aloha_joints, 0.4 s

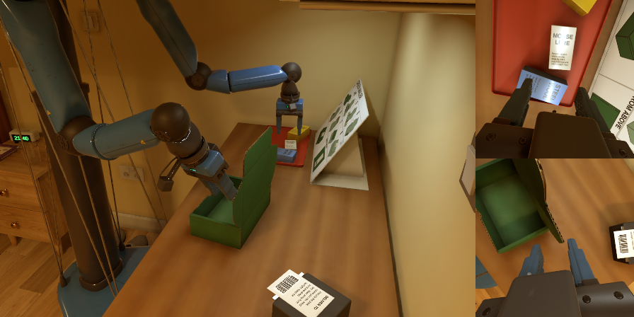R joints 7 13 102 28 -101 -75, 559 -175 212, 27 43 -86, 95 -28 15, 38. L joints 26 21 78 -3 -96 77, 516 446 108, 1 7 -100, 97 24 3, 65. Torso joints 753. Base. Camera 900 -816 679, -38 80 -47, 90 43 0
[0.460, 0.361, 1.356, -0.058, -1.672, 1.342, 0.69, 0.131, 0.234, 1.781, 0.486, -1.755, -1.304, 0.41, 0.753, 0.000, 0.000, 0.000]

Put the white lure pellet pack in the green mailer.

[0.500, 0.440, 1.228, -0.086, -1.648, 1.412, 0.69, 0.115, 0.313, 1.672, 0.495, -1.785, -1.427, 0.41, 0.753, 0.000, 0.000, 0.000]
